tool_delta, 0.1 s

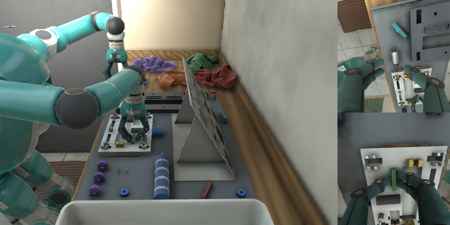R -129 563 831, -6 100 0, -100 -6 -3, 14, tips 0 -16 145, 12 15 146, -12 15 147. L -221 468 1120, -3 100 -8, 98 1 -20, 42, tips 0 30 145, 12 -29 146, -12 -29 146. Base. Camera 606, 0 49 87, 100 0 0

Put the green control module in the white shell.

R500500500500500500501t500500501i500500500m500500500 L488503515499503490501t500500500i500500500m500500500
